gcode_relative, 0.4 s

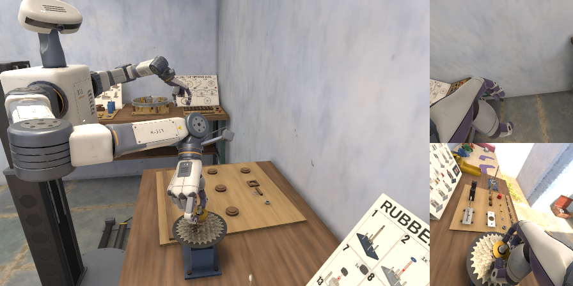R 525 -450 136, 21 -9 -97, -38 -93 0, 21, tips 16 22 106, 17 71 108, 6 45 63, -11 43 56, -22 42 51. L 466 362 237, 1 -1 -100, -86 -50 -1, 55, tips 15 -12 124, 24 -82 125, 7 -82 125, -10 -40 66, -21 -39 59. Base. Camera 513 -963 526, 9 93 -36, 100 -9 0

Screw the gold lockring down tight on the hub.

T1 G91 G1 X0.4 Y-0.6 Z-0.1 A0.2 B0.1 C42.6 S26.9
T1 M100 (thumb) -2.9 -7.1 1.1
T1 M100 (index) -0.3 8.2 1.0
T2 G91 G1 X0.0 Y0.0 Z0.0 A0.0 B0.0 C0.0 S55.7
